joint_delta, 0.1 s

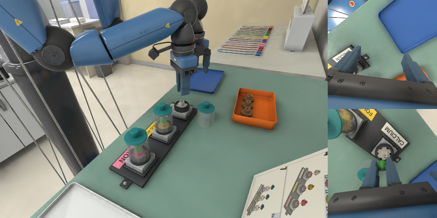R joints -44 18 85 0 -103 2, 417 105 115, 0 0 -100, -67 75 0, 20. L joints 9 -2 110 0 -108 -59, 410 266 110, 0 -1 -100, 77 64 -1, 94. Torso joints 831. Base. Camera 574 -387 403, -35 74 -58, 92 39 -7

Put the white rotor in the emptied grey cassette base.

R496500498503502505480 L546509492495500452500 B500500500
